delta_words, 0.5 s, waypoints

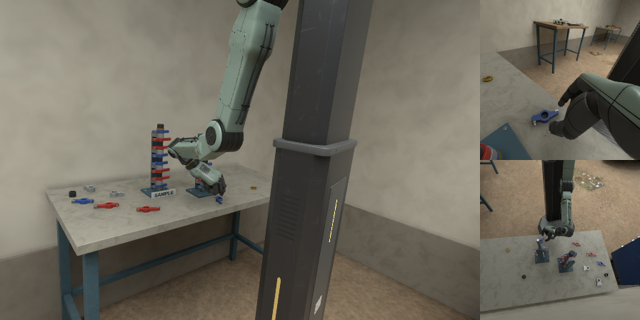R -75 405 1158, 19 88 43, 92 0 -40, 25, tips 19 26 149, 20 87 150, 8 53 89, -13 48 80. Base. Camera 1205, 2 21 98, 100 -9 0

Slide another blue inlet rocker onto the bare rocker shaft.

R right 17 down 32 away 32 cw 1 close 1t500500500i500500500m500500500r500500500 B500500500
